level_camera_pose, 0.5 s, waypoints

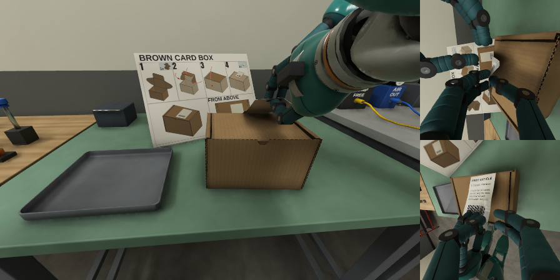R 177 48 302, -44 90 1, 90 44 -1, 14, tips 0 -16 145, 12 14 146, -12 15 146. L 124 70 288, 0 45 89, 0 89 -45, 0, tips 0 6 144, 12 -7 145, -12 -5 146. Base. Head 3 29. Camera 255, 0 48 88, 100 0 0
R544512325456590501590544499014t500500500i500500500m500500500 L531518322500545589500589455000t500500500i500500500m500500500 B500500500 E500500

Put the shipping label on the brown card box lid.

L531522319501542591500591458000t500490495i500511495m500512494
